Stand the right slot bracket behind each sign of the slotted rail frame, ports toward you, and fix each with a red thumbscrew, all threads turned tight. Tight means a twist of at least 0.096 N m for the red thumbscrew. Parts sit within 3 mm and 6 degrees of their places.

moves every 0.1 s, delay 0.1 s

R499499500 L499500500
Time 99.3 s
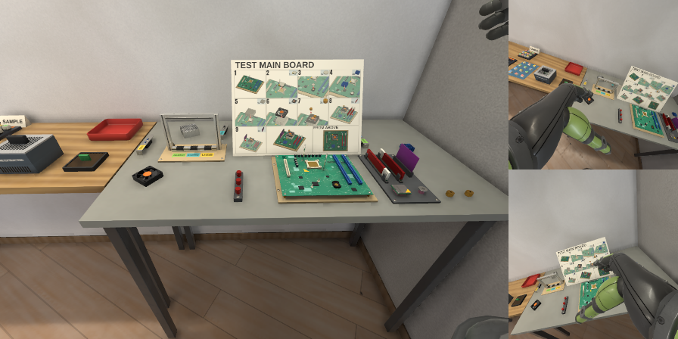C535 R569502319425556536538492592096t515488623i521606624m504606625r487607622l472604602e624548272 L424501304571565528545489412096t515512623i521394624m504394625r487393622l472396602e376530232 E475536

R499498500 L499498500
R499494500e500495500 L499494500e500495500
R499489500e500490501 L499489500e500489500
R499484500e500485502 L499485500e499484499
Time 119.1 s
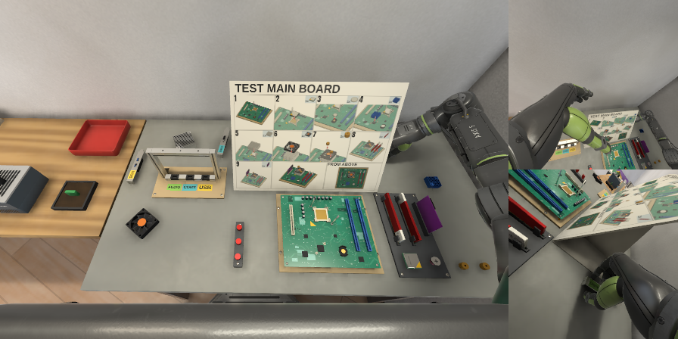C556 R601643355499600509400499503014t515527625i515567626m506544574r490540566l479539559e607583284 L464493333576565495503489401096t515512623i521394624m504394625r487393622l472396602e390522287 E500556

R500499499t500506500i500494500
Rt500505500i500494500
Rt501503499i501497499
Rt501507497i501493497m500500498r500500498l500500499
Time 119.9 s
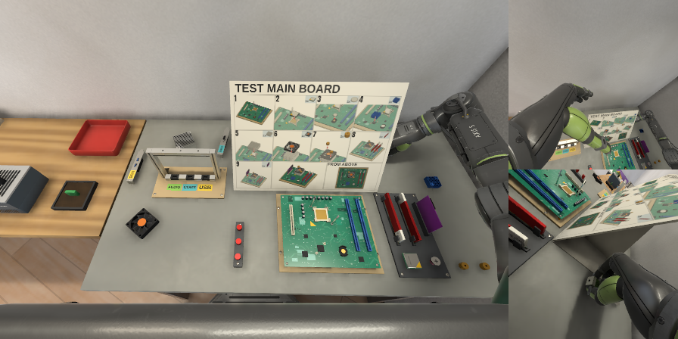C556 R601643355499600509400499503000t516542622i517553623m506544572r490540563l479539557e607583284 L464493333576565495503489401096t515512623i521394624m504394625r487393622l472396602e390522287 E500556

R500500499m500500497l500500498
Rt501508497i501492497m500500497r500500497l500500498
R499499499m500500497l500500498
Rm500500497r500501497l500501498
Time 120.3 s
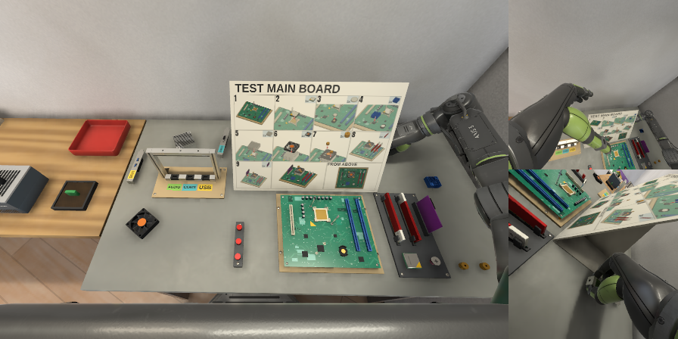C556 R601644355499600509400499503000t516542622i517553623m506544568r490540560l479540554e607583284 L464493333576565495503489401096t515512623i521394624m504394625r487393622l472396602e390522287 E500556

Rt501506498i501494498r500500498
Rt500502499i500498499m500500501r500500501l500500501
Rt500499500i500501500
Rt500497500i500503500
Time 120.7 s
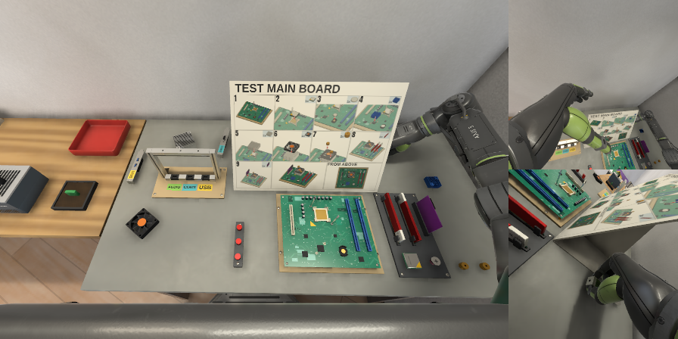C556 R601644355499600509400499503000t515541623i517553624m507544566r490540559l479540553e607583284 L464493333576565495503489401096t515512623i521394624m504394625r487393622l472396602e390522287 E500556

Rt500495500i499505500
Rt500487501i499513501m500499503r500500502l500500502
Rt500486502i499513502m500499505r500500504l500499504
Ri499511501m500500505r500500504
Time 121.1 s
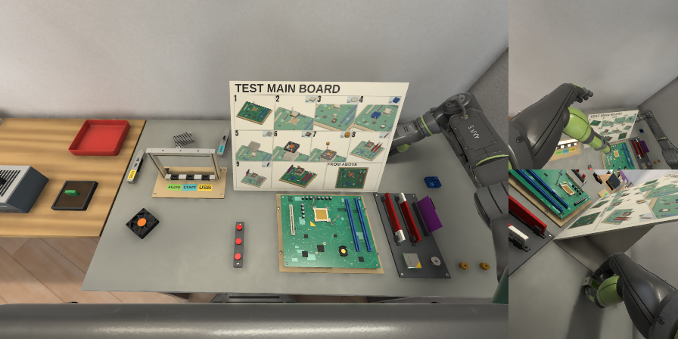C556 R601644355499600509400499503005t515533623i516562624m507543569r490540561l478540555e607583284 L464493333576565495503489401096t515512623i521394624m504394625r487393622l472396602e390522287 E500556

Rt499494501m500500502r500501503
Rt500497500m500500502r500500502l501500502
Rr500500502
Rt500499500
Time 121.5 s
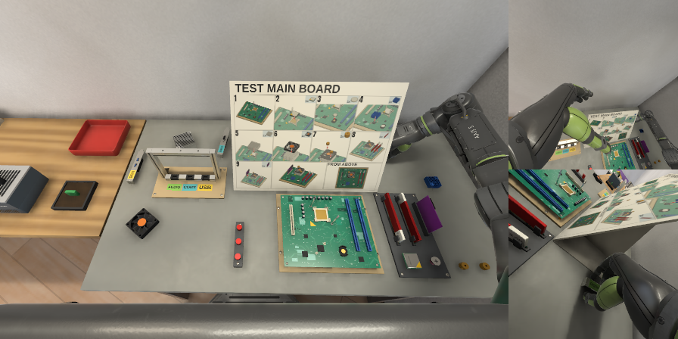C556 R601644355499600509400499503018t515524624i515570625m507543573r490540565l479539559e607583284 L464493333576565495503489401096t515512623i521394624m504394625r487393622l472396602e390522287 E500556

Rm500500501
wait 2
R499498500502500500500
R499497501505499500500
R500496503509499500500
R500495505513498500500
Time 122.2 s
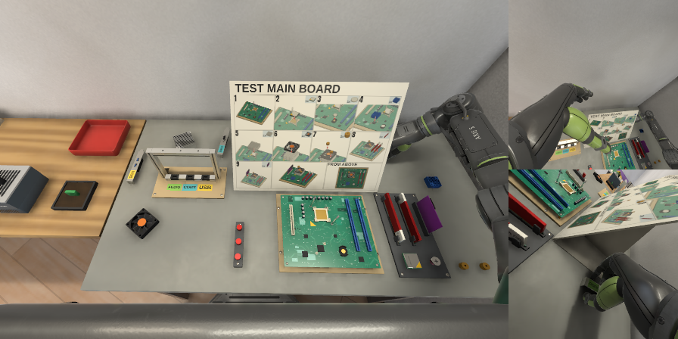C556 R601643356499599512400499503018t515523624i515570625m507543574r490540566l479539559e608584282 L464493333576565495503489401096t515512623i521394624m504394625r487393622l472396602e390522287 E500556

R499495507517498500500
R499496509519498500500
R499497510518498501500
R499498510515497500500
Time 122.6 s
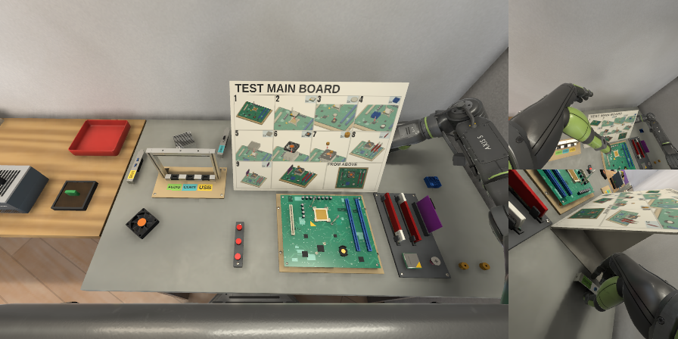C556 R601642360499594534400499500018t515523624i515570625m507543574r490540566l479539559e612587275 L464493333576565495503489401096t515512623i521394624m504394625r487393622l472396602e390522287 E500556

R499498508511498500500
R499499504507499500500
R499499501
hold
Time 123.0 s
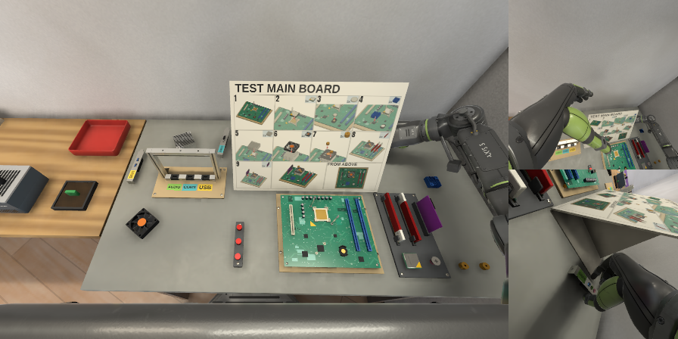C556 R601641364498587549400500497018t515523624i515570625m507543574r490540566l479539559e612589273 L464493333576565495504489401096t515512623i521394624m504394625r487393622l472396602e390522287 E500556

hold
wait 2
R499500499t500503499
R499502499t501507499i501495500m500500499r500500499l500500499
R499504499t500502500i500500501m499501500r499500500l500500501
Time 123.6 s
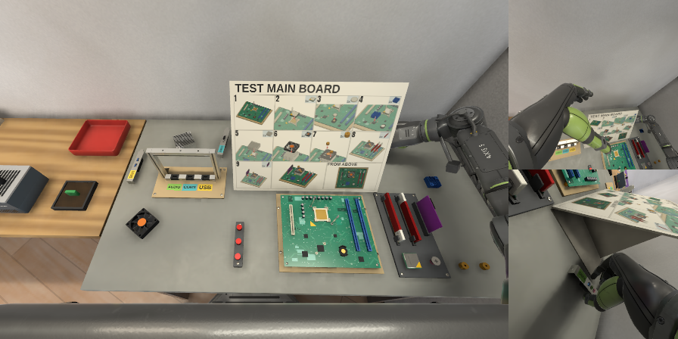C556 R601642365498587550400500497017t515525624i515570625m507543574r490540566l479539559e612589273 L464493333576565495503489401096t515512623i521394624m504394625r487393622l472396602e390522287 E500556

R500504499t500506499i500495499m500500499r500500499l500500499
R500503499t500501500i500498500m500500501r500500501l500500501
Rt500498501i499500500m500500501
hold
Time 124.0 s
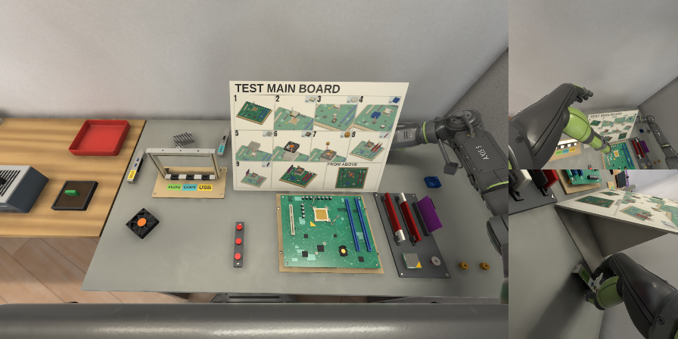C556 R601644365498587550400500497010t515529623i516566625m507543574r490540566l479539559e612590273 L464493333576565495503489401096t515512623i521394624m504394625r487393622l472396602e390522287 E500556

R499499499t500503500i500496500
Rt500505500
Rt500506500
Ri500496500
Rt499504500i500496500
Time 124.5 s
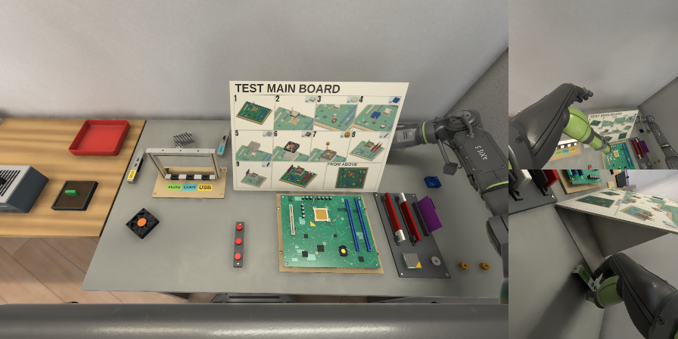C556 R601644365498587550400500497007t515532624i516563625m506543574r490540566l479539560e612590273 L464493333576565495503489401096t515512623i521394624m504394625r487393622l472396602e390522287 E500556

Rt499505500i500496500
Rt500501500i500499500
Rt501506498i501494498m500500499r500500499l500500499
Rt502511496i502488496m500500497r500500497l501500497
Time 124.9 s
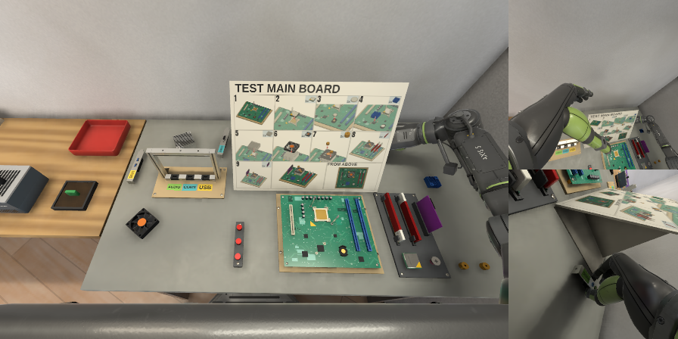C556 R601644365498587550400500497004t515533625i515561626m506543574r490540566l479539560e612590273 L464493333576565495503489401096t515512623i521394624m504394625r487393622l472396602e390522287 E500556

Rt502514495i503486495
Ri502487495m500500497r500500497
R499499499t501514495i502486495m500500497r500500497l501500497
R499500499m500500497
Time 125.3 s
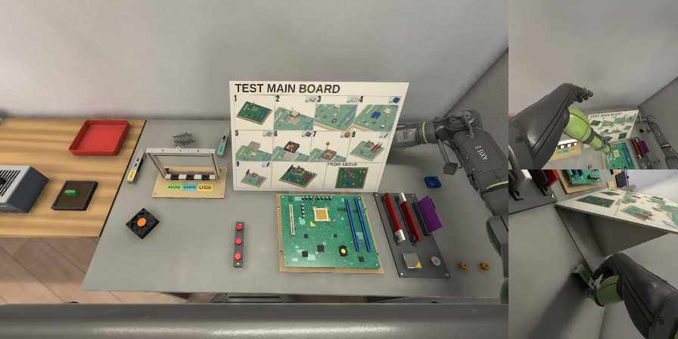C556 R601644365498587550400500497002t515535624i516560625m506544571r490540563l479539557e612590273 L464493333576565495503489401096t515512623i521394624m504394625r487393622l472396602e390522287 E500556

Rm500500497r500500497
Rm500500497r500500497l500500498
hold
Rm500500497r499501497l500501498
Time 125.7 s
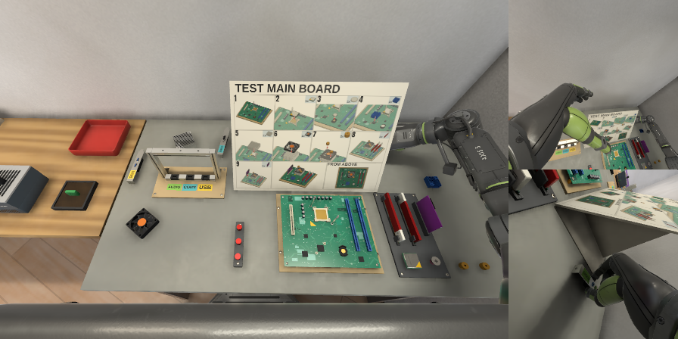C556 R601644365498587550400500497002t515535624i516559625m506544567r491540559l479539554e612590273 L464493333576565495503489401096t515512623i521394624m504394625r487393622l472396602e390522287 E500556

hold
R501498499m500500497l500501499
R503494499
R508484499m500501498r500501499l500501499
R514473499501498499500
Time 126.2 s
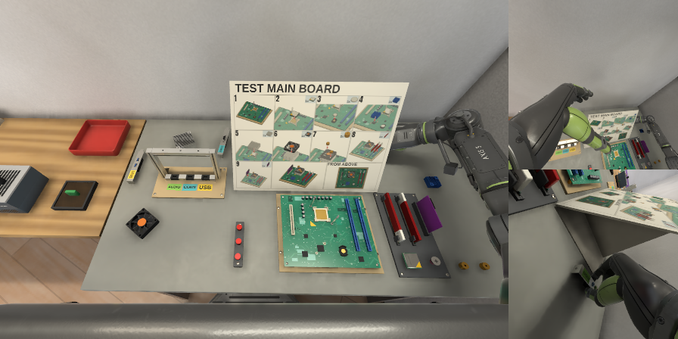C556 R602643364498587550400500497002t515535624i516559625m507544564r490541557l479540552e612589273 L464493333576565495504489401096t515512623i521394624m504394625r487393622l472396602e390522287 E500556

R521462498501496497500
R524454496501495495500t502514496r500501499l500501499e509480504
R525450493501494493500
R523450490501492492500
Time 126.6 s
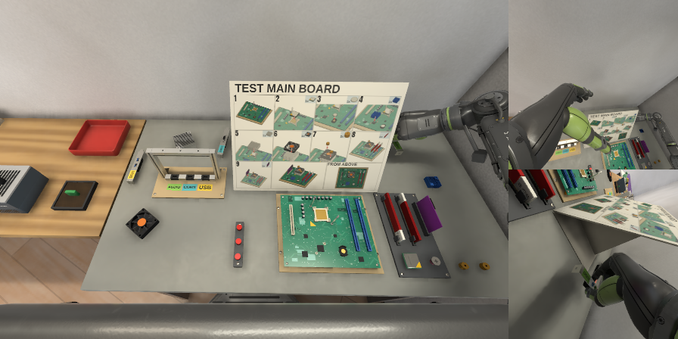C556 R610629364499586551400504492003t515535624i516559625m507545563r490542556l478541551e615583274 L464493333576565495503489401096t515512623i521394624m504394625r487393622l472396602e390522287 E500556

R521450486501491491500
R518452481502489489500
R513456478502488487500
R507461476502487487500
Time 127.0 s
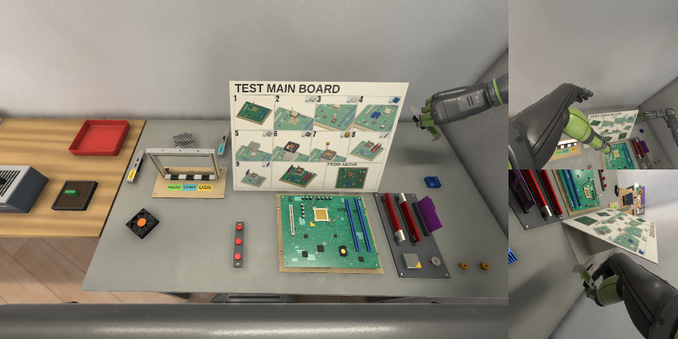C556 R620606357505585553405520477003t515535624i516559625m507545563r490542556l478542551e623571270 L464493333576565495503489401096t515512623i521394624m504394625r487393622l472396602e390522287 E500556

R499467475501487487500
R493473475501486487500
R488478476502486487500
R484481477502487487500
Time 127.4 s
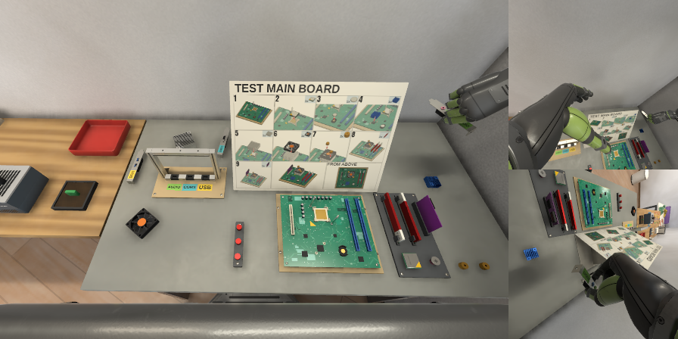C556 R620594349510582556415537461003t515535624i516559625m507545563r490542556l478542551e626566265 L464493333576565495503489401096t515512623i521394624m504394625r487393622l472396602e390522288 E500556

R478485478502487487500
R474487480502486487500
R470490482501486487500
R467491484501487487500
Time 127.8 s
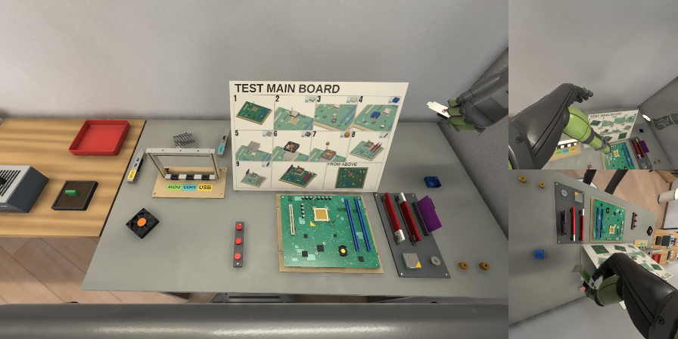C556 R612587340514578561434553448003t515535624i516560625m507545563r490542556l478542551e629563259 L464493333576565495503489401096t515512623i521394624m504394625r487393622l472396602e390522288 E500556

R463492487502487486500
R461493490502487487500e494499516
R458495493502487487500e493494520
R457495495502487487500e491491524
